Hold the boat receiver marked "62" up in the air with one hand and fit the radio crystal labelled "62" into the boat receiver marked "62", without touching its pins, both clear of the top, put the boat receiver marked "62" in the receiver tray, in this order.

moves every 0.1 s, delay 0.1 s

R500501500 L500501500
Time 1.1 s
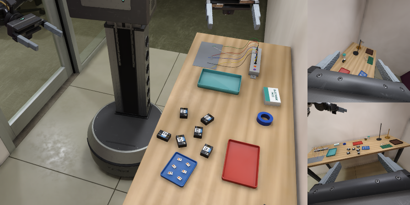C544 R411628458586528458460490409110e315649517 L552593417495532405400501505110e607580514

R500498500 L500498500
R500491500e500490499 L500491500e500490501
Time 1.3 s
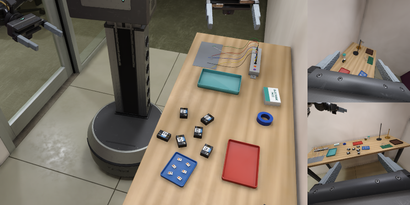C544 R411627458586528458460489409110e315649517 L552592417496532405400501505110e607580514

R500483500e500481500 L500483501e500481501
R500476500e500475500 L500476501e500474500
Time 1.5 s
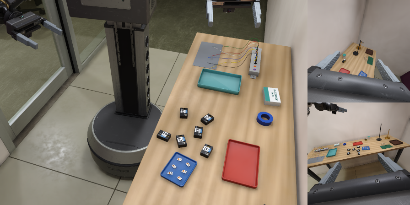C544 R411624458586528458460489409110e315645516 L552589417495532405400501505110e607576515

R500475501e499473499 L500474501e499472501
R500476501e499475498 L500476500e499474501
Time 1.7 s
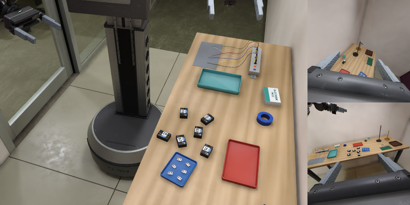C544 R411617458586528458459489409110e315640516 L552582417496532405400501505110e607571515

R500481500e500479500 L500481499e500479500
R500489499e501486502 L500489500e501488498
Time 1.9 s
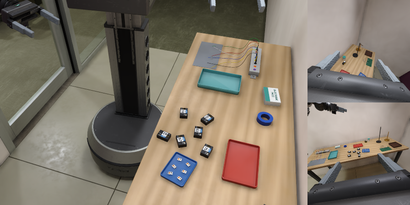C544 R411614458586528458460490409110e315635516 L552579417496532405400501505110e607566515

hold
hold
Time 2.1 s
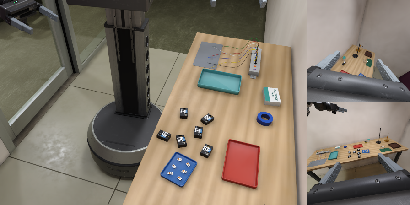C544 R411613458586528458460490409110e315634517 L552578417495532405400501505110e607565514

hold
hold
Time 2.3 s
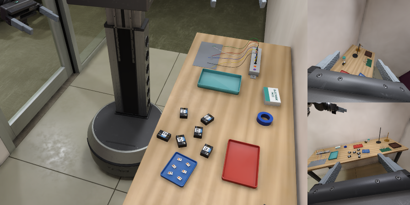C544 R411613458586528458459490409110e315634517 L552578417495532405400501505110e607565514

L500502499500500500460
L499506497500500501460
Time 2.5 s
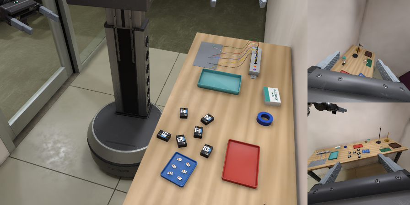C544 R411613458586528458460490409110e315634517 L552578417495532405400501505110e607566514

L498511493500499503460
R500501500 L496521485500498506460
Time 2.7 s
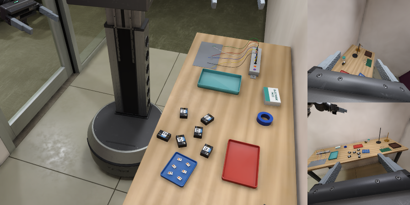C544 R411613458586528458460489409110e315634517 L552581415496532405400498504083e607567513

L494531478500498508460e500525480
L493540472500498510460e500536476
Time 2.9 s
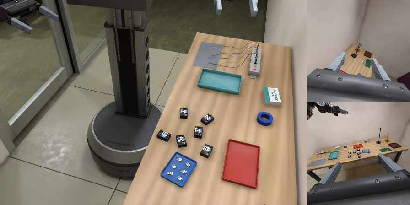C544 R411613458586528458459490409110e315634517 L550588410495531405400492503055e607572508

L492544469500497512460e499538477
L491547468501496513468e496539477
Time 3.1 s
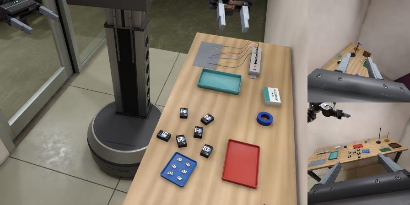C544 R411613458586528458459490409110e315634517 L549594405494531405401486501033e607580504

L491548469501496512500e493542480
L490547470501494510500e487556474
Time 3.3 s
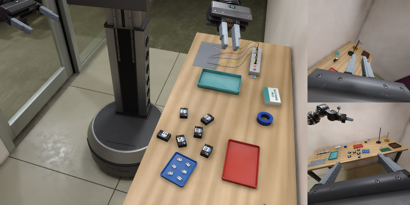C544 R411613458586528458459489409110e315634517 L547604399494532405403477498015e606589499

L490549472502491508500
L488550473503488506500
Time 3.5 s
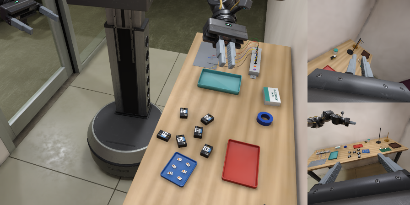C544 R411613458586528458460489409110e315634517 L545616392500533406405470490015e602602493

L487553475505485504500
L486551477506483503500
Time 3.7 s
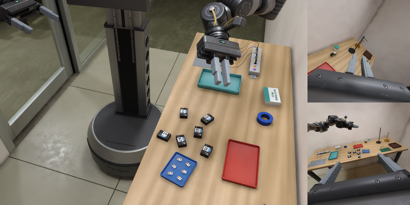C544 R411613458586528458459489409110e315634517 L543625388506536407407469481015e595615486

L486550478506482502500e454550467
L486551479507482502500
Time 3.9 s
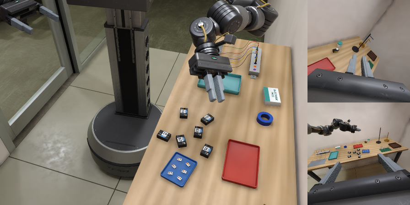C544 R411613458586528458459490409110e315634517 L540637382520541411412468466015e586625479

L486553481507481502500
L485548482507481502500
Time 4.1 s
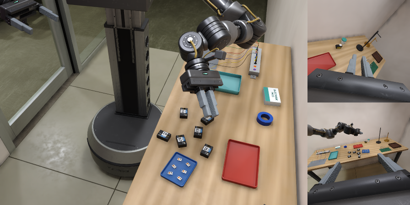C544 R411613458586528458459490409110e315634517 L537648378530546417418469453015e578631473

L485543486507482501500
L482536491508483502500
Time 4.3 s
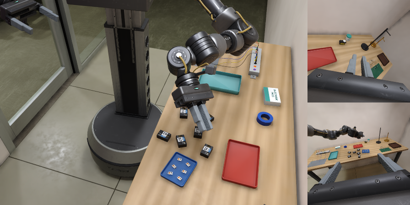C544 R411613458586528458459490409110e315634517 L535654376537550422423470444015e570635468

L480531496509482502500
L478527500510482503500
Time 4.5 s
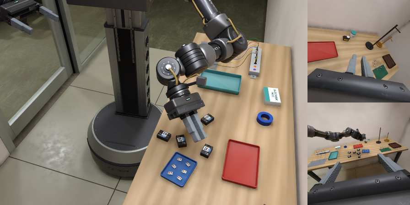C544 R411613458586528458459490409110e315634517 L530662375548557433433474431015e559640464

L478524501510483503500
L478523502510483503500
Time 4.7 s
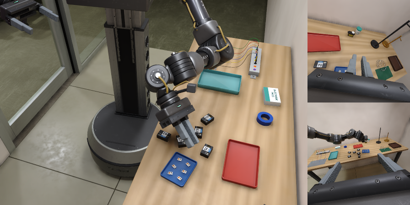C544 R411613458586528458459490409110e315634517 L526666375552561440440477424015e548644461

L477523502510482503500
L477523503510483503500
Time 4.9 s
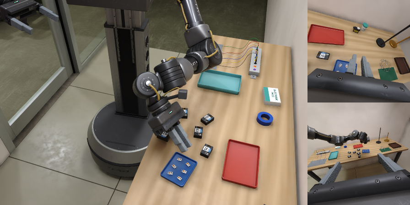C544 R411613458586528458459490409110e315634517 L520671375559567455453483413015e539645458

L476522503509483503500
L476522503509483503500
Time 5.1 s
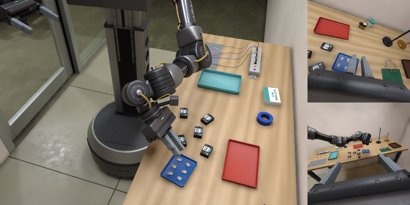C544 R411613458586528458459490409110e315634517 L517675376561570464462486409015e530644455

L476522503510483503500
L479524503509485502500
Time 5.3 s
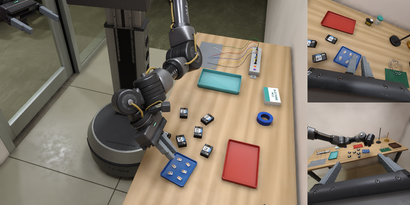C544 R411613458586528458459490409110e315634517 L511680376564574480476494403015e520641451

L484526502507488502500
L491527501505491502500
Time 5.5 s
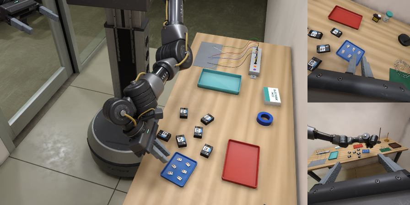C544 R410613458586528458459490409110e315634517 L508686377564576488484498401015e513638449

L496525500503495501500
L500520500501498501500
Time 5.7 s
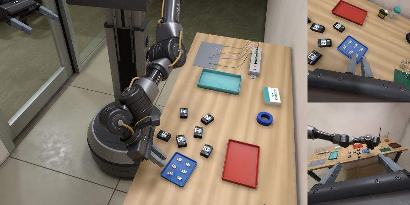C544 R411613458586528458459490409110e315634517 L507689377564576492487500401015e509635447

L501514500
L502507500
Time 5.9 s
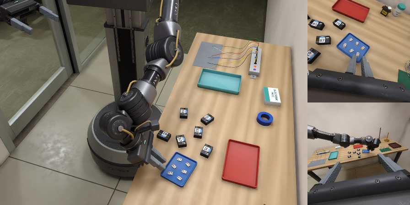C544 R411613458586528458460490409110e315634517 L508693377564577492487500401015e508635447

L501503500500500500500
L501501500
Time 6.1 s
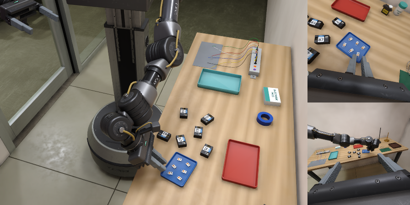C544 R411613458586528458460490409110e315634517 L508693377564577492488500401015e508635447

hold
hold
L500501500
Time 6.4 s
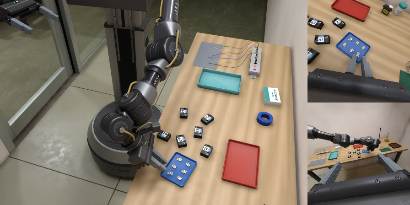C544 R411613458586528458460490409110e315634517 L508693377564577492487500401015e508635447

L500502500
hold
hold
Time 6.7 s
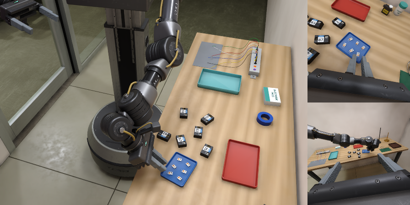C544 R411613458586528458460490409110e315634517 L508693377564577492487500401015e508635447

hold
L502504500
L505508499
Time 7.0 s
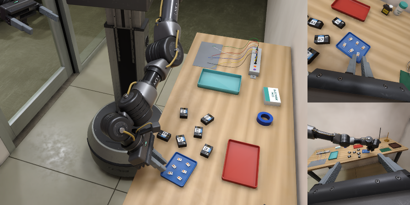C544 R411613458586528458460490409110e315634517 L508694377564577492487500401015e508635447

L509514499
L512517499
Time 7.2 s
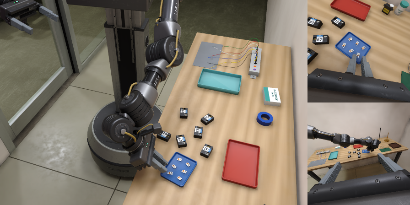C544 R411613458586528458460490409110e315634517 L510696376564577492488500401015e508635447

L511515499
L508511499
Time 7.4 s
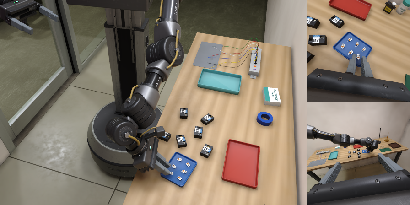C544 R411613458586528458460490409110e315634517 L512699376564577492488500401015e508635447

L504507499
L502505500
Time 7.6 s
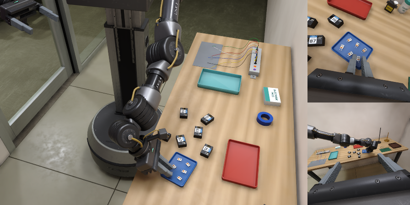C544 R411613458586528458460490409110e315634517 L513700376564577492488500401015e508635447

hold
hold
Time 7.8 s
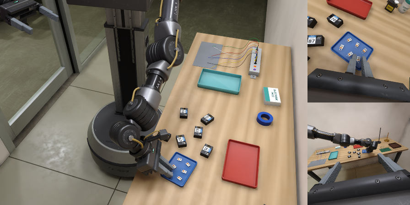C544 R411613458586528458460490409110e315634517 L513701376564577492487500401015e508635447

hold
L500501500500500500492
hold
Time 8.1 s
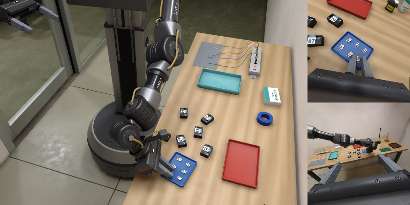C544 R411613458586528458460490409110e315634517 L513701376564577492487500401015e508635447

hold
hold
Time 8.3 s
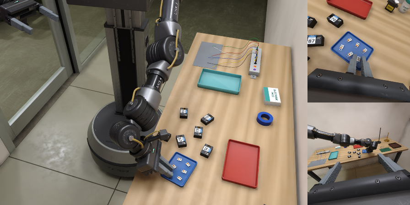C544 R411613458586528458460490409110e315634517 L513701376564577492487500401010e508635447

hold
L500497500
L500492500500500500497
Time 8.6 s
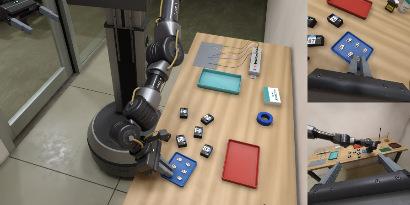C544 R411613458586528458460490409110e315634517 L513700376564577492487500401010e509635447

L500485500
L499480501499501501497
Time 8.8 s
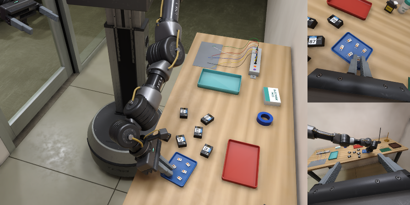C544 R411613458586528458460490409110e315634517 L513698376564577492487500401010e510635447

L498479502498504503497
L498482503496507505497
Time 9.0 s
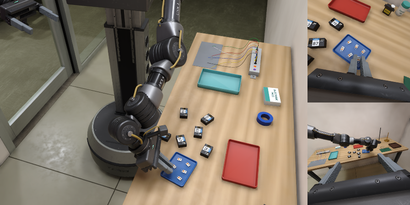C544 R411613458586528458460490409110e315634517 L513693376562578489485498401010e514638449

L496488504494510508497
L495494505492512509497
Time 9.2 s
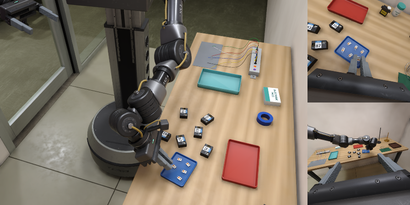C544 R411613458586528458460490409110e315634517 L512690377557580482478493403010e519643452

L493498506491513510497
L492498507490514510497
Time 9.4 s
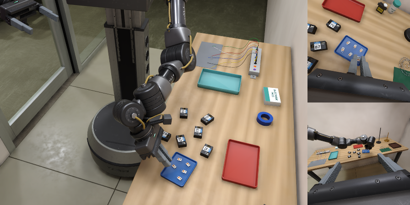C544 R411613458586528458460490409110e315634517 L511689378551582474472487405010e524648457

L492498507490514510497
R500501500500500500460 L492498507491514510497
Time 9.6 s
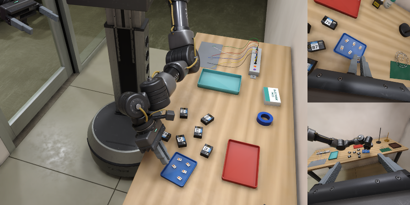C544 R411613458586528458460490409110e315634517 L509688379542583463464478409010e528653463

R503503499501499499460 L493498508491514510497
R506506498503498498460 L492498510490515509497
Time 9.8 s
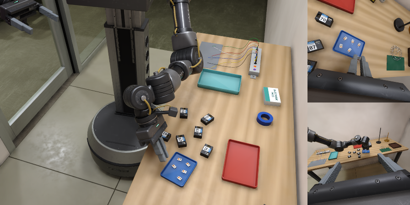C544 R411613458587528459460490409102e316634517 L507687381530583452456467416010e532657468

R512510495507497496460 L493498511490515508497
R517513493510496494460 L492498511490515509497
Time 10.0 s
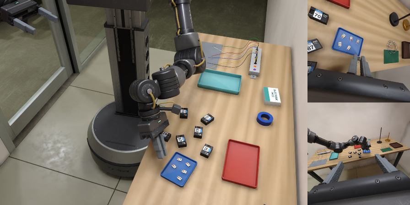C544 R413615457588528462462495408073e318636515 L505686384519580443449459424010e537661474

R522517491513495493460 L493497511490514509497
R525520489514494492460 L492497512490515508497
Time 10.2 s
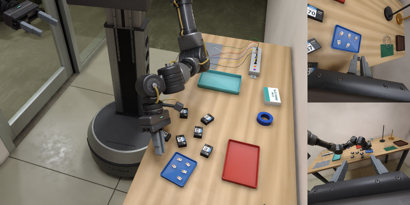C544 R416617456590527466464502407053e321639512 L504686385511578438446452431010e542662479

R526520489515493492471 L492495513490515508497
R526521489516493491500 L491493515490516509497
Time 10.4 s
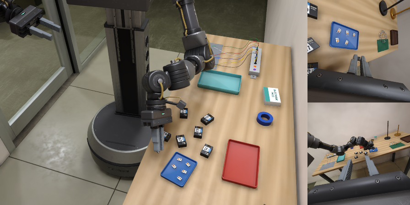C544 R421621453593525473469514406025e327642509 L502685388500573432442445440010e549663484

R525519489515493491500 L490489517490515508497
R526520489515493491500 L489487519490515508497
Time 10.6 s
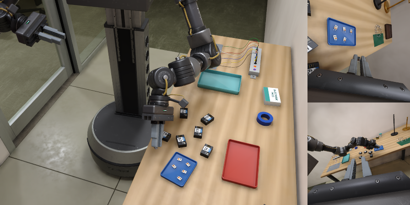C544 R427625451596521480475527407017e332645506 L501683391488568428439437451010e555663489

R525519489515493492500 L489485520490515508500
R525520488516493492500 L489483522490516508497
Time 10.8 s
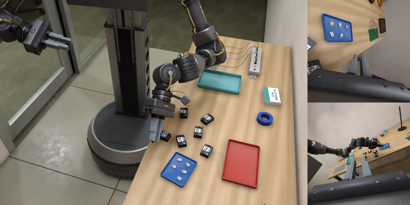C544 R433630448598516490484541410017e337647503 L498679396474560424438430465010e560662493

R525519488515494491500 L489482522490516507497
R526519488515494491500 L488482524490516507497
